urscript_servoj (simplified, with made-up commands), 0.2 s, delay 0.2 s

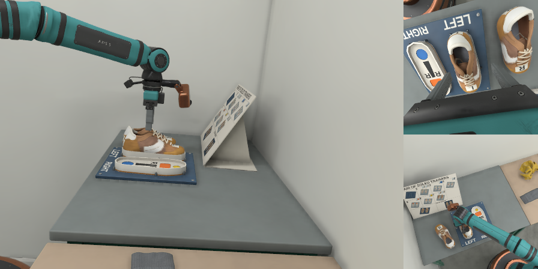R joints -25 0 102 0 78 35, 595 252 125, 0 0 -100, 17 99 0, 92. Camera 461 -898 394, 27 93 -24, 96 -25 10
servoj([-0.4410, -0.0048, 1.7756, 0.0015, 1.3676, 0.6070])
rq_move(43)

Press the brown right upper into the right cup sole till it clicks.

servoj([-0.5809, 0.1024, 1.6442, -0.0018, 1.3941, 0.5750])
